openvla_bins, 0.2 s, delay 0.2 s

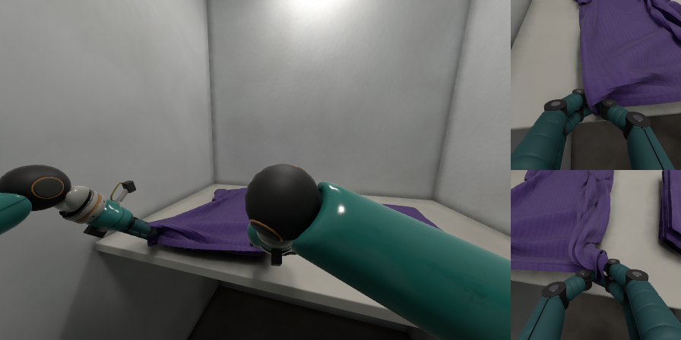R 38 160 361, 5 55 83, 100 2 -8, 0, tips 0 -3 145, 12 4 147, -12 2 147. L -276 163 447, 29 58 76, 92 6 -39, 0, tips 0 5 146, 12 -4 148, -12 -6 147. Base. Head 5 10. Camera 293, 0 -98 -17

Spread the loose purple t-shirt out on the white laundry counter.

120 130 128 127 127 128 0 128 128 128 128 128 128 128 128 128 121 130 128 127 127 128 0 128 128 128 128 128 128 128 128 128 128 128 128 128 128
